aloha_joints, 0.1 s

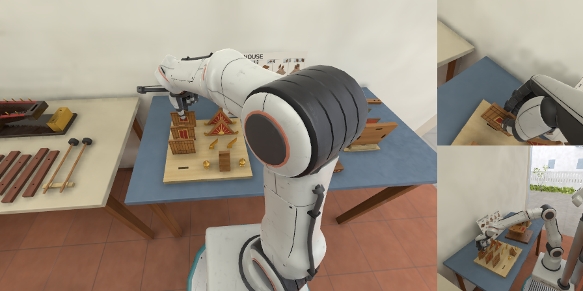R joints -29 11 102 -40 43 36, 630 269 96, 0 0 -100, 100 1 0, 3, tips 22 54 177, 33 79 178, 9 78 178, -14 58 81, -31 59 73. Torso joints 354. Base. Head -4 51. Camera 17 152 615, 63 -4 -78, -7 -100 0
[-0.512, 0.199, 1.776, -0.699, 0.753, 0.636, 0.02, 0.022, 0.054, 0.177, 0.033, 0.079, 0.178, 0.009, 0.078, 0.178, -0.014, 0.058, 0.081, -0.031, 0.059, 0.073, 0.354, 0.000, 0.000, 0.000, -0.069, 0.889]

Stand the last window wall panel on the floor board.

[-0.511, 0.189, 1.745, -0.684, 0.797, 0.589, 0.00, 0.023, 0.070, 0.171, 0.032, 0.071, 0.175, 0.008, 0.070, 0.174, -0.015, 0.059, 0.081, -0.030, 0.059, 0.073, 0.354, 0.000, 0.000, 0.000, -0.070, 0.889]
